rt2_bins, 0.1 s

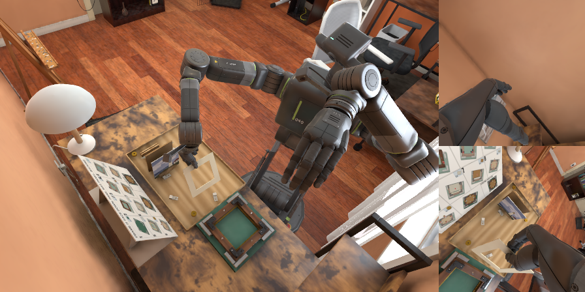R 460 -286 276, -8 47 -88, -22 -87 -44, 0, tips 15 40 124, 24 52 125, 7 52 125, -10 42 56, -22 42 51. L 569 38 709, 59 0 -81, -81 0 -59, 96, tips 15 12 123, 21 -106 124, 4 -106 125, -13 -107 122, -28 -104 102. Base. Camera 893 35 1145, -53 -27 -81, -56 82 8

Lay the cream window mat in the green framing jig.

0 130 145 121 136 126 128 255 128 128 128 128 128 128 128 128 128 128 128 128 128 128 128 128 128 128 128 128 128 0 128 128 128 128 128 128 128 128 128 128 128 128 128 128 128 128 128 128
